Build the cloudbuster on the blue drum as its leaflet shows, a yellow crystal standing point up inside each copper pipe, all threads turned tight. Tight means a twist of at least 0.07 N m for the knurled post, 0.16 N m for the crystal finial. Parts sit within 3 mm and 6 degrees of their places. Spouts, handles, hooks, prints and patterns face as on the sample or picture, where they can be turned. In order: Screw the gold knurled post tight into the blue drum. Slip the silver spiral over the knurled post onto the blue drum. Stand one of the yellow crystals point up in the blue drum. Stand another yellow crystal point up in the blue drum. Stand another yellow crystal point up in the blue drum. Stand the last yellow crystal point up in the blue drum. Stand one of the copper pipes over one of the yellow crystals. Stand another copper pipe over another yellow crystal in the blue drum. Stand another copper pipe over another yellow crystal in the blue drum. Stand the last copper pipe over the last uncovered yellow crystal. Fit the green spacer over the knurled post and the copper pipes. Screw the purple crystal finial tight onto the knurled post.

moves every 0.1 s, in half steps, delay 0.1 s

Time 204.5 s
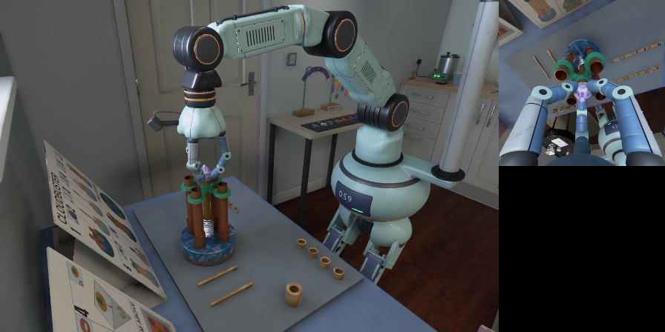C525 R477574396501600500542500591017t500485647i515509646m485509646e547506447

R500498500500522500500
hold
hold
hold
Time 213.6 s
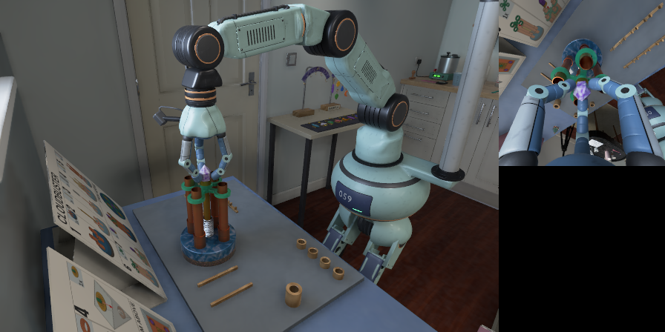C525 R477574396501600500566500575028t500479647i520510646m482512646e547505447

Rt500499500
hold
R500500500500492500500
R500500500500456500500
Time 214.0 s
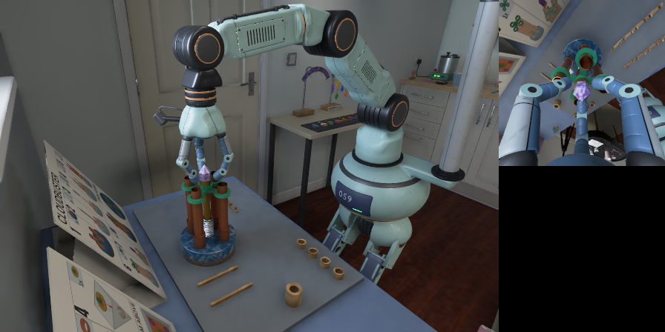C525 R477574396501600500565500576036t500474646i522513646m478513646e547505447

R500500500500416500500
R500500500500396500500
R500500500500394500500
R500500500499394502500
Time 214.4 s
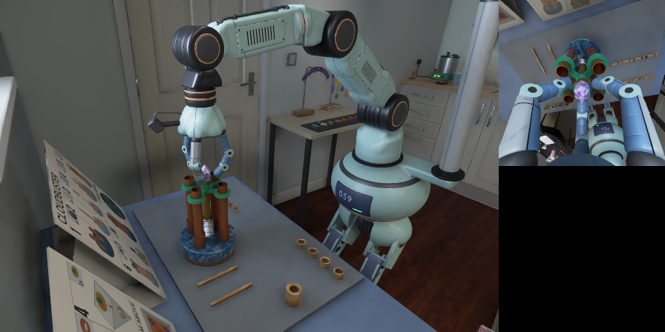C525 R477574396501600500509500600036t500474647i522513646m478513646e547506447

R500500500499394502500
R499500502500394500500
R500500500500392500500
R500500500500392500500
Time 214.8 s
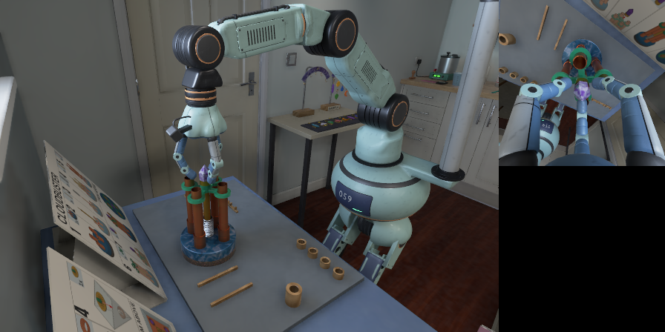C525 R477574396501600500434501576036t500474647i522513646m478513646e547505447

R500500500500394500500
R500500500500394500500
R500500500500392500500
R500500500500392500500
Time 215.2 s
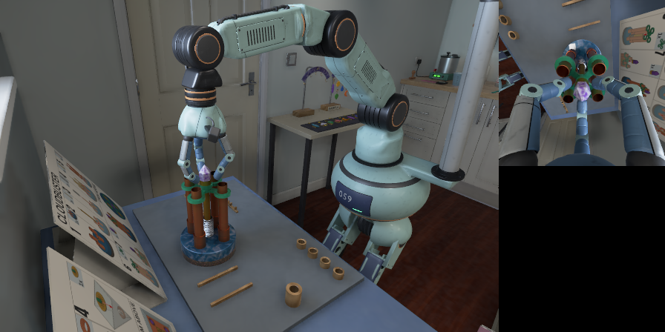C525 R477574396501600500400501505036t500474647i522513646m478513646e547505447

R500500500500392500500
R500500500500392500500
R500500500500394500500
R500500500500392500500
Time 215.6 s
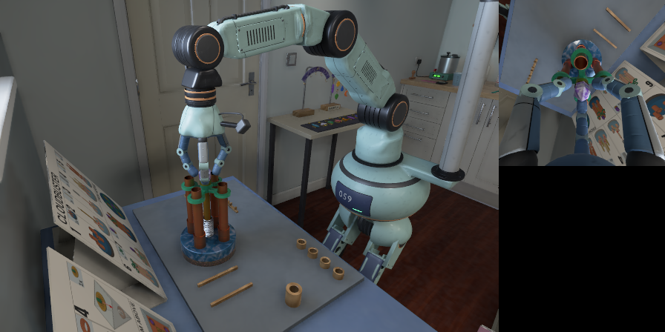C525 R477574396501600500427501431036t500474647i522513646m478513646e547505447

R500500500500392500500
R500500500499392502500
R500500500499394502500
R500500500500394500500
